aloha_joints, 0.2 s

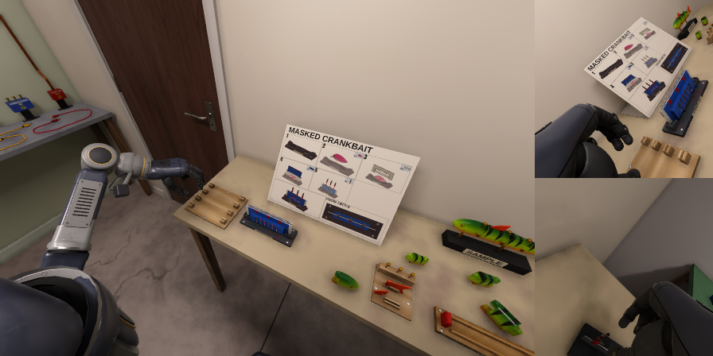R joints 74 81 -80 43 43 -73 66, 418 -756 112, 0 0 -100, -5 -100 0, 13, tips 15 27 125, 15 66 126, 6 43 74, -10 40 66, -22 39 59. L joints 77 55 -53 83 96 -86 -56, 483 360 163, 21 -26 -94, -61 72 -34, 30, tips 15 -24 124, 24 -69 125, 6 -70 125, -10 -40 66, -21 -39 60. Torso joints 586. Base. Camera 113 21 614, 71 19 -67, 26 -97 0
[1.341, 0.952, -0.922, 1.450, 1.670, -1.494, -0.983, 0.31, 0.015, -0.024, 0.124, 0.024, -0.069, 0.125, 0.006, -0.070, 0.125, -0.010, -0.040, 0.066, -0.021, -0.039, 0.060, 1.292, 1.410, -1.396, 0.751, 0.750, -1.276, 1.157, 0.13, 0.015, 0.027, 0.125, 0.015, 0.066, 0.126, 0.006, 0.043, 0.074, -0.010, 0.040, 0.066, -0.022, 0.039, 0.059, 0.586, 0.000, 0.000, 0.000]

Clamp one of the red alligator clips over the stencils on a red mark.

[1.342, 0.952, -0.922, 1.450, 1.671, -1.494, -0.983, 0.31, 0.015, -0.024, 0.124, 0.024, -0.069, 0.125, 0.006, -0.070, 0.125, -0.010, -0.040, 0.066, -0.021, -0.039, 0.059, 1.271, 1.383, -1.399, 0.713, 0.735, -1.238, 1.157, 0.13, 0.015, 0.026, 0.125, 0.015, 0.066, 0.126, 0.006, 0.043, 0.074, -0.010, 0.040, 0.066, -0.021, 0.039, 0.058, 0.586, 0.000, 0.000, 0.000]
